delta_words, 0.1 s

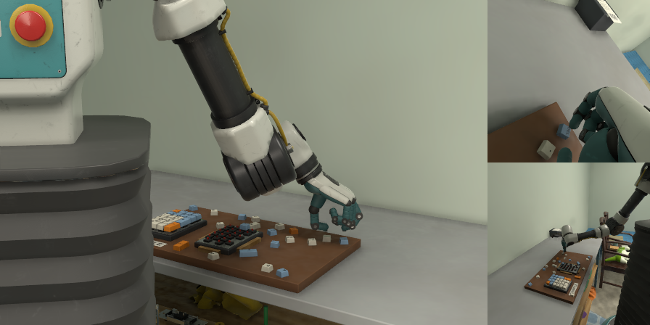R 188 443 1261, 0 100 -1, 100 0 -5, 14, tips 17 26 107, 18 67 108, 7 44 74, -10 40 66, -22 39 60. Base. Camera 485, 0 22 97, 100 1 0

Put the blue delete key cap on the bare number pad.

R right 19 down 11 near 3 ccw 4 open 1t500500501i499500500m500500500r500500500l500500500 B500500500
